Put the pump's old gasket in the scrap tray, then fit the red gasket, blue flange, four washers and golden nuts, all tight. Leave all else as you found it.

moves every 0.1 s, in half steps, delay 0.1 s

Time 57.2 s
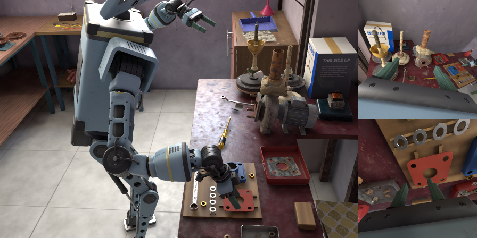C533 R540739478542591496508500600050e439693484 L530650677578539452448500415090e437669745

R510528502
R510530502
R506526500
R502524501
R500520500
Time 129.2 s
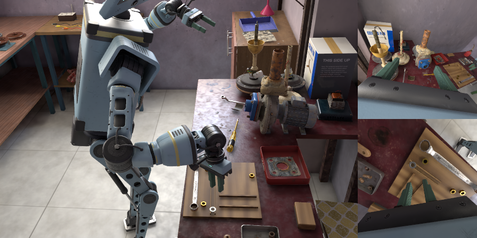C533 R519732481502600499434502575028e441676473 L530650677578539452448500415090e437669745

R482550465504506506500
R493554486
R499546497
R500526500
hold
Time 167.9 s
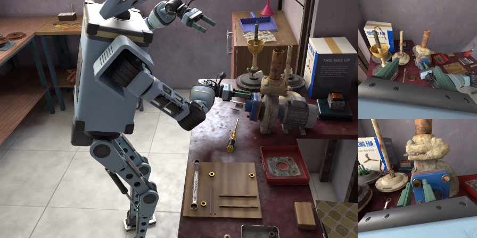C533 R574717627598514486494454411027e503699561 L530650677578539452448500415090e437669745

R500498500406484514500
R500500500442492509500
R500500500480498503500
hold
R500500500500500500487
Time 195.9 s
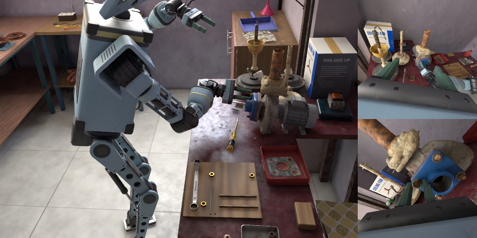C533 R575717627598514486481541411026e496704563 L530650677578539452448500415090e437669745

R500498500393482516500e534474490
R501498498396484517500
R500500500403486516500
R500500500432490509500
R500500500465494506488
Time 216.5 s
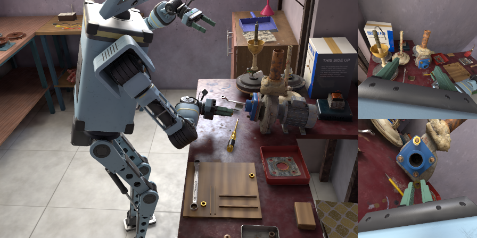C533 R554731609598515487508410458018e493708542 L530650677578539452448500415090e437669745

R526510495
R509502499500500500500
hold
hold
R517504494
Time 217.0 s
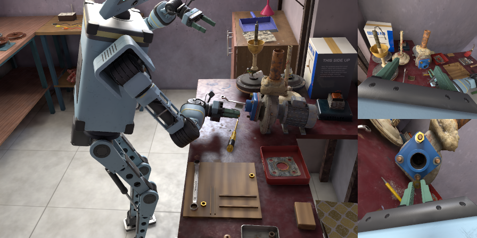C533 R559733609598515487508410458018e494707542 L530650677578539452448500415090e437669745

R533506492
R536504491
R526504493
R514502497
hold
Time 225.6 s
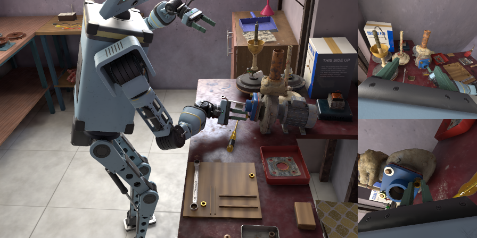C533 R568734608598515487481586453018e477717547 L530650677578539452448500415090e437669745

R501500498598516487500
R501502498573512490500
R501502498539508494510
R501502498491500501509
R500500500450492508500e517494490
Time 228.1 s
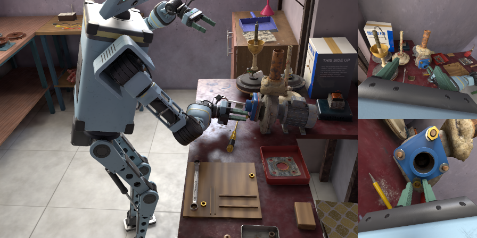C533 R568734607598515486512403480019e497705542 L530650677578539452448500415090e437669745

hold
hold
R500500500500500500495
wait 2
R500500500520502497500
R500500500543506494500
R500502500571512489500
R502502501594516486500
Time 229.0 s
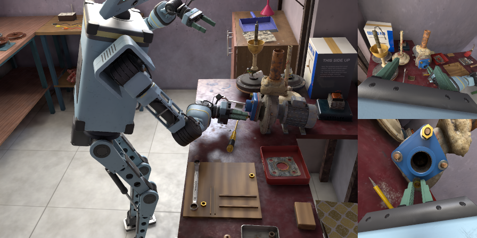C533 R568734607598515486508409459018e494707542 L530650677578539452448500415090e437669745

R502502501605516486500e475518503
R502502501609516485500
R502500501610518483500
R500500500609518485500
R500500500609518485500
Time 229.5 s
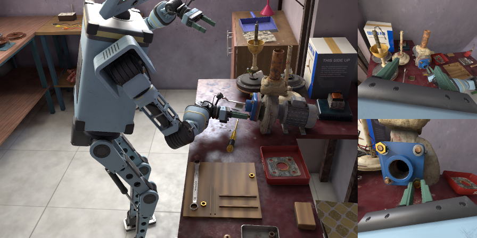C533 R568734607598515486489485402018e486712544 L530650677578539452448500415090e437669745

R500500500610518483500
R500500500610518483500
R501500498609518485500e477512510
R501500498609518485500
R501500498607518484500
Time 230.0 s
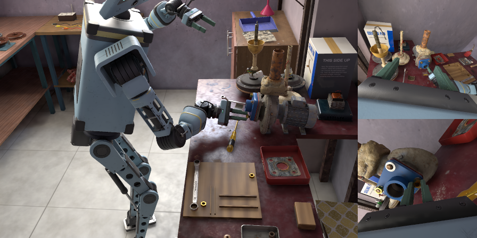C533 R568734607598515487480577439018e479716547 L530650677578539452448500415090e437669745

R501500498605518486500
R501500498596516486500
R501502498566512492500
R501502498531506497510
R501502498495500502509
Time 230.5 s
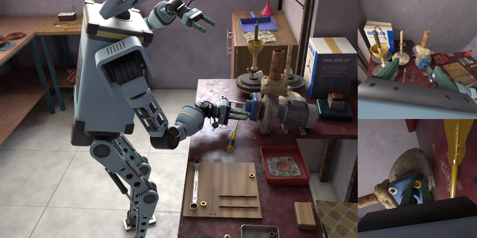C533 R568734607598515487487598516027e473718550 L530650677578539452448500415090e437669745

R500500500461494506500
R500500500427488510500e522490487
R500500500404484514500
R500500500393484516500
R499502502391484515500
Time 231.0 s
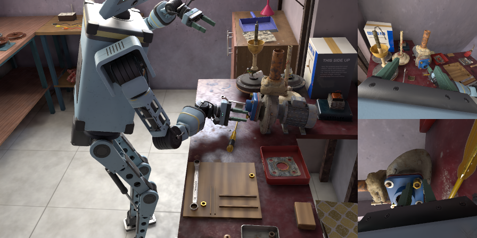C533 R569734607598515487481589458027e478716547 L530650677578539452448500415090e437669745

R500502500390482517500e532486485
R500500500392482517500
R501500498393482516500
R500500500391482515500
R501500498390484517500
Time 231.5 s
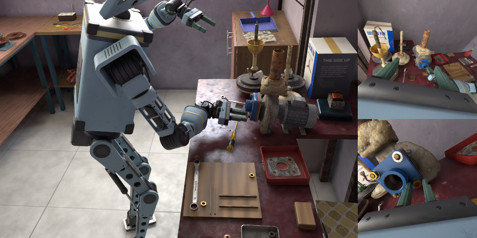C533 R568734607598515487486507401027e486712544 L530650677578539452448500415090e437669745

R500498500390484517500e535478492
R500500500391482515500
R500500500393482516500
R501500498395484516500
R501498498404486514500
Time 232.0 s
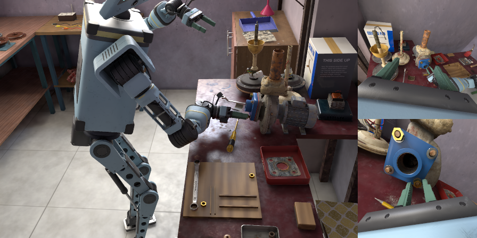C533 R568734607598515486506413450027e495707542 L530650677578539452448500415090e437669745

R500498500432490509500
R499498502465494506487
R499500502504500500500
R500500500539506494500
R500502500573512490500
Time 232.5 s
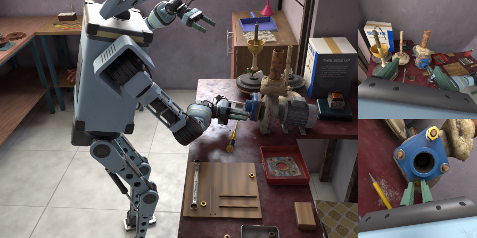C533 R568734607598514486510404473019e496706542 L530650677578539452448500415090e437669745

R500502500598516487495
R500502500607516484500
R500502500609516485500e473518504
R500502500609518485500
R500500500609518485500
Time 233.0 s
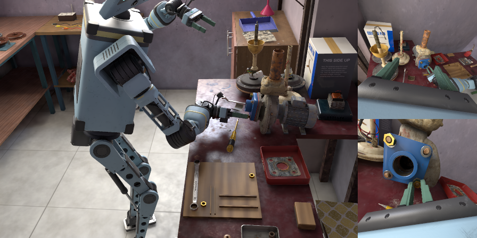C533 R568734607598515487493463407018e488711543 L530650677578539452448500415090e437669745

R500500500609518485500
R500500500609518485500
R500500500609518485500
R500500500609518485500e476512512
R501500498609518485500
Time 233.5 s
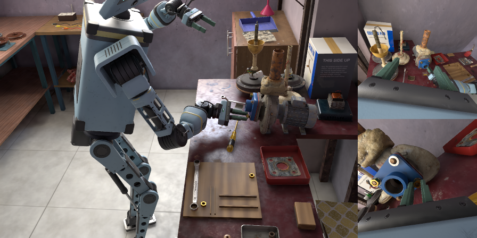C533 R569734607598515487481561423018e480715546 L530650677578539452448500415090e437669745

R501500498609518485500
R501500498605518486500
R501500498596518486500
R501502498570512491500
R499502497536506495510
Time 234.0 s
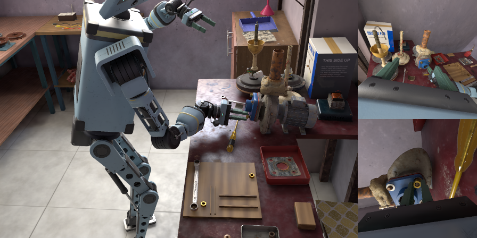C533 R569734608598514487486599508018e473718550 L530650677578539452448500415090e437669745

R499502497490500503509
R500500500450492508500e519494490
R501498503418486513500
R500500500399484516500
R500502500391484515500
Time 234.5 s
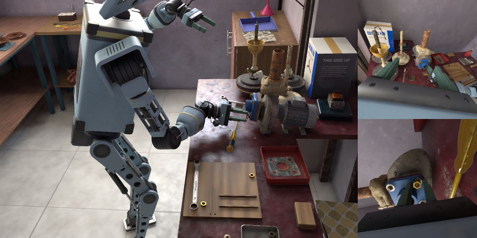C533 R569734607598515487482594472028e477717548 L530650677578539452448500415090e437669745

R500502500391482515500
R500502500390482517500e533486487
R500498500390482517500
R501500498391484515500
R500500500391484515500
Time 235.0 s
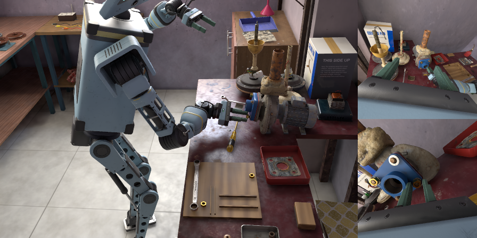C533 R569734607598515487484521404027e485713545 L530650677578539452448500415090e437669745

R500500500390482517500
R500498500392482517500e534478490
R501500498393482516500
R501500498393484516500
R500500500395484516500
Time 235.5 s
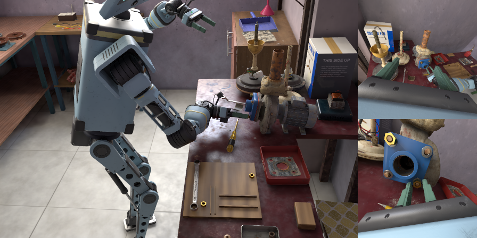C533 R568734607598515487501428431027e493708543 L530650677578539452448500415090e437669745

R500498500406484514500
R500498500441490509500
hold
hold
R500500500500500500487
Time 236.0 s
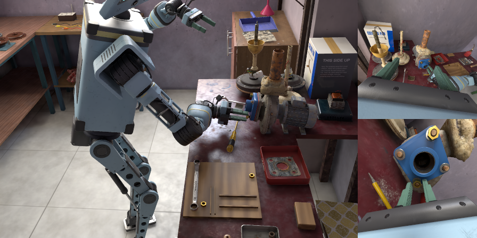C533 R569734607598515486512403481027e497705542 L530650677578539452448500415090e437669745

hold
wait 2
R500500500502500501495
hold
hold
R500500500519504497500
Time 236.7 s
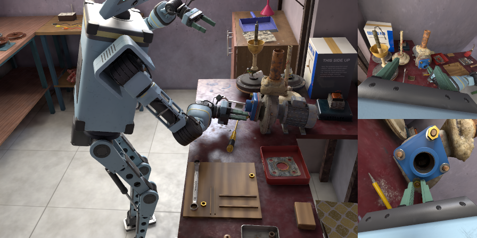C533 R568734607598515486512403480018e497705542 L530650677578539452448500415090e437669745

R500500500543508494500
R500502500573512490500
R502502501596514486500
R502502501605516484500e474518505
R502502501607518484500
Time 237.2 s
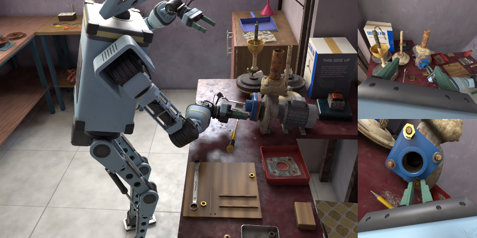C533 R569734607598515487501431427018e491709543 L530650677578539452448500415090e437669745

R502500501609518485500
R502500501610518483500
R502500501609518485500
R500500500609518485500
R500500500609518485500
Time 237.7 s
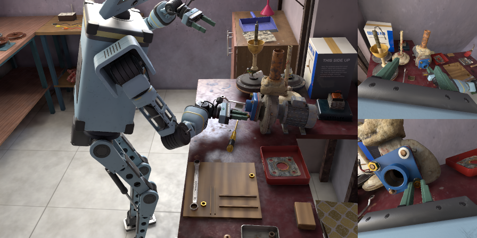C533 R569734607598515487483526405018e482714546 L530650677578539452448500415090e437669745

R501500498610518483500e477512510
R501500498610518483500
R501500498607518484500
R501500498605518486500
R501500498596516486500
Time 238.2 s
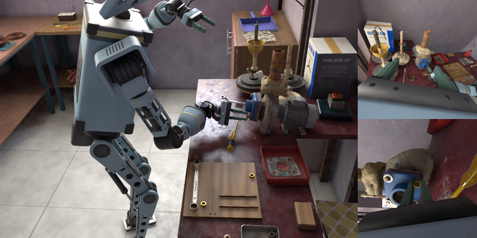C533 R569734608598514487483596476018e475718549 L530650677578539452448500415090e437669745

R501502496568512491500
R501502496534506496510
R501502498493500502509
R500502500458494507500
R499500502426488512500e522492487
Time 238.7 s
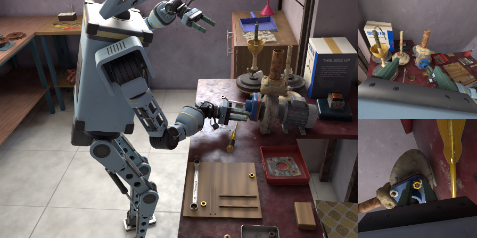C533 R569734607598514487487599509027e474718550 L530650677578539452448500415090e437669745

R500500500404486514500
R500502500393484516500
R500500500390482517500
R498500499390482517500
R500500500393482516500e533484487
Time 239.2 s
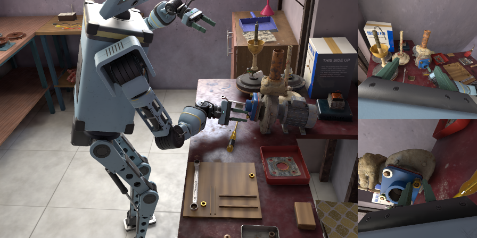C533 R569734607598515487481556419027e481715546 L530650677578539452448500415090e437669745

R501502498391484515500
R501500498391484515500
R500500500390482517500
R500498500392482517500
R500500500393484516500e535478492
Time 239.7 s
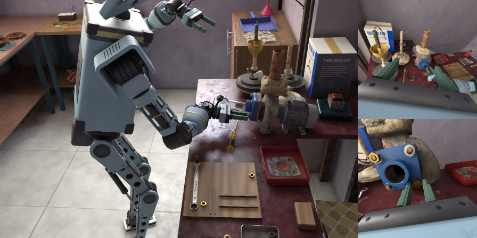C533 R569734607598515487492467406027e489711543 L530650677578539452448500415090e437669745

R500500500391484515500
R501498498393484516500
R501498498403484516500
R500498500431488511500
R500500500464494505487
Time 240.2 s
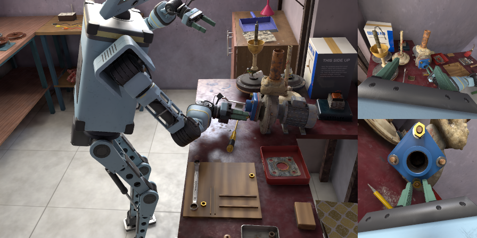C533 R569734606598515487510405472027e497705542 L530650677578539452448500415090e437669745

R500502500504502500500
R502500501539506494500
R499500502573510490500
R499500502598514487500
R499500502609518485495
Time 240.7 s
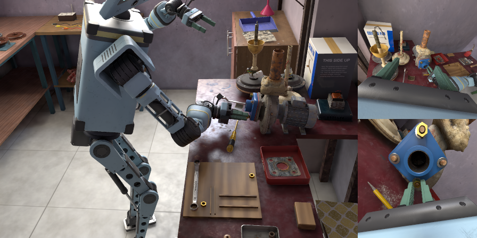C533 R569734606598515487505416445018e493708542 L530650677578539452448500415090e437669745

R499500502610518483500
R501500503610518483500e473516509
R500500500609518485500
R500500500607518484500
R500500500608518483500
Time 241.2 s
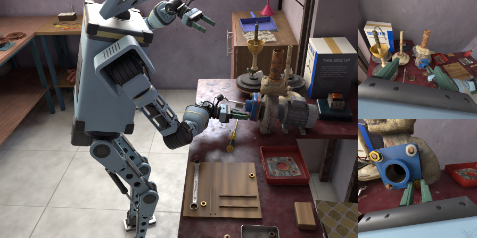C533 R569734607598515487486504401018e485713545 L530650677578539452448500415090e437669745

R500498500610518483500
R501498498609518485500
R501500498609518485500e476510512
R501500498607518484500
R499500497605518486500
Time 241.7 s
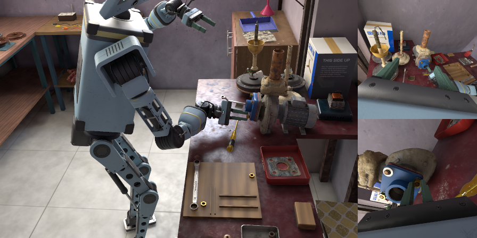C533 R569734608598515487481587455018e477717548 L530650677578539452448500415090e437669745

R500500496598516487500
R500500496570512491500
R500502496536508497510
R500502496488500502509
R498502499448492507500
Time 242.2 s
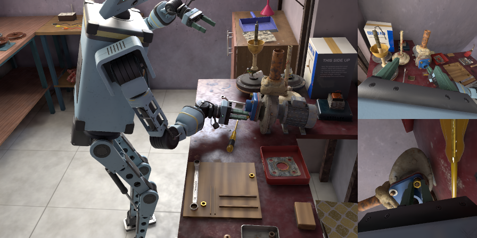C533 R569734607598515487487598515028e473718550 L530650677578539452448500415090e437669745

R499500502418488513500e524492488
R500500500400486514500
R500502500393484516500
R500502500392482517500
R500500500390482517500
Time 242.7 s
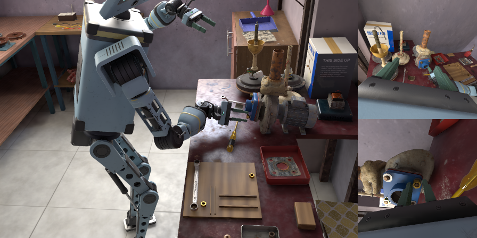C533 R569734607598515486480574436027e480716547 L530650677578539452448500415090e437669745

R500500500390482517500e534482485
R501500498390484517500
R501500498391482515500
R501502498391482515500
R500498500391484515500
